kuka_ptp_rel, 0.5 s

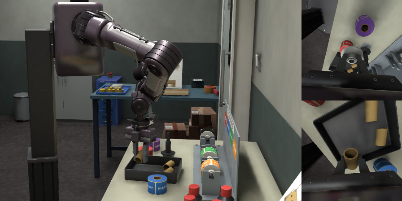R joints 69 50 -118 123 -59 -35 -68, 253 -184 76, -1 -2 -100, 71 -70 1, 31. L joints 72 50 -100 122 -56 -15 63, 339 79 163, 0 -34 -94, 100 -1 0, 27. Torso joints 919. Base. Camera -86 -1639 614, 25 95 -20, 97 -25 0

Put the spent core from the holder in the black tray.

R: PTP_REL {A1 -5.21, A2 -2.72, A3 -1.92, A4 -7.99, A5 7.54, A6 -1.11, A7 -6.40}
R: GRIP(27.8)
L: GRIP(0.1)
